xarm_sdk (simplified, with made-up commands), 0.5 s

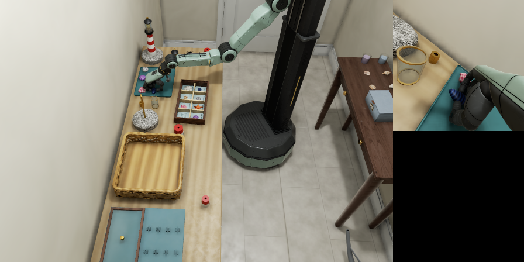R 801 -91 1, 0 0 -100, 93 -37 0, 12, tips 23 33 129, 24 78 130, 8 52 85, -13 48 76. Base. Camera 1041 1440 1522, -20 -59 -79, -94 33 0
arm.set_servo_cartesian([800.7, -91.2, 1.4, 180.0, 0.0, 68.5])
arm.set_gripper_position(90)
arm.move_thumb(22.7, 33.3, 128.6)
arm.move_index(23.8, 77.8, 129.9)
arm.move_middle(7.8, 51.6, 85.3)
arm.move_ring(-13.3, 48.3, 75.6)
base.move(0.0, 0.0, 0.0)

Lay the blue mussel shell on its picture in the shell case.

arm.set_servo_cartesian([800.7, -91.3, 26.1, 180.2, 0.0, 68.5])
arm.set_gripper_position(0)
arm.move_thumb(22.9, 36.4, 127.5)
arm.move_index(24.4, 74.4, 129.1)
arm.move_middle(7.9, 52.7, 78.3)
arm.move_ring(-13.3, 49.7, 69.6)
base.move(-0.1, 0.0, 0.0)
